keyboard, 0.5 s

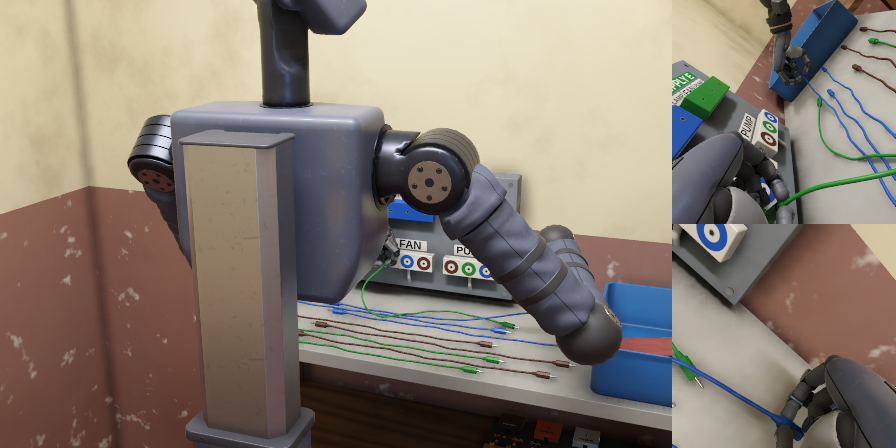R 446 628 1429, 9 100 -1, 39 -3 92, 0, tips 18 37 105, 19 57 107, 6 44 64, -10 41 57, -22 41 52. L 110 586 1636, 41 91 11, -86 34 38, 0, tips 17 -34 106, 19 -53 108, 6 -43 74, -10 -40 66, -21 -39 59. Base. Camera 673, 0 28 96, 100 2 0

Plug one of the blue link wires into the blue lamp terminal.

R> r2 middle 0 1 -1 ring 0 1 -1 L> d3 r3 w14 thumb 3 -22 -14 index 6 20 -17 middle 0 0 -5 ring 0 0 -5 little 0 0 -4
